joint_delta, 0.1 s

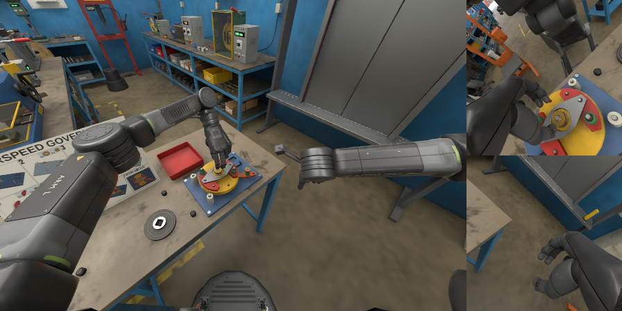R joints 105 51 -120 129 54 -90 124, 400 -254 113, 0 0 -100, 75 -67 0, 31, tips 15 24 124, 24 70 126, 6 70 125, -10 40 66, -21 39 60. L joints 85 13 -85 54 119 -103 -108, 479 63 142, 0 0 -100, 89 46 0, 39, tips 15 -20 124, 24 -74 125, 6 -74 125, -10 -40 66, -21 -39 60. Torso joints 385. Base. Head 0 45. Camera 75 -2 580, 70 0 -71, 0 -100 0

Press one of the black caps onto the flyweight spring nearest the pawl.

R500499500501500499501501t499500500i500500500m500500500r500500500l501500499 L500502500503500501501501t500500500i500500500m500500500r500500499l500500500 B499501502
